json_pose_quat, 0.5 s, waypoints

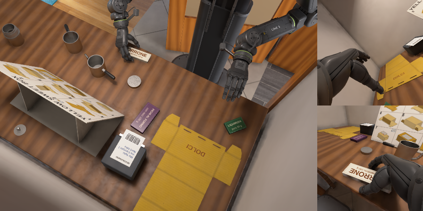R 279 -266 795, -4 58 -82, 100 7 0, 63, tips 13 1 104, 20 78 106, 6 77 105, -8 34 56, -18 33 51. L 379 155 952, 68 6 -73, -73 -6 -68, 81, tips 13 10 103, 18 -89 104, 3 -89 105, -11 -90 102, -24 -88 86. Base. Camera 867 113 1758, -38 -16 -91, -44 90 3
{"right": {"position": [0.279, -0.266, 0.795], "rotation": [0.222, -0.649, -0.697, -0.208], "gripper": 0.063, "thumb": [0.013, 0.001, 0.104], "index": [0.020, 0.078, 0.106], "middle": [0.006, 0.077, 0.105], "ring": [-0.008, 0.034, 0.056], "little": [-0.018, 0.033, 0.051]}, "left": {"position": [0.379, 0.155, 0.952], "rotation": [0.271, -0.686, 0.628, -0.247], "gripper": 0.081, "thumb": [0.013, 0.010, 0.103], "index": [0.018, -0.089, 0.104], "middle": [0.003, -0.089, 0.105], "ring": [-0.011, -0.090, 0.102], "little": [-0.024, -0.088, 0.086]}, "base": [0.000, 0.000, 0.000]}

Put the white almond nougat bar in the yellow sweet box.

{"right": {"position": [0.278, -0.266, 0.794], "rotation": [0.222, -0.650, -0.697, -0.206], "gripper": 0.040, "thumb": [0.013, 0.015, 0.104], "index": [0.020, 0.066, 0.106], "middle": [0.005, 0.065, 0.105], "ring": [-0.009, 0.033, 0.055], "little": [-0.018, 0.032, 0.050]}, "left": {"position": [0.379, 0.154, 0.952]}}
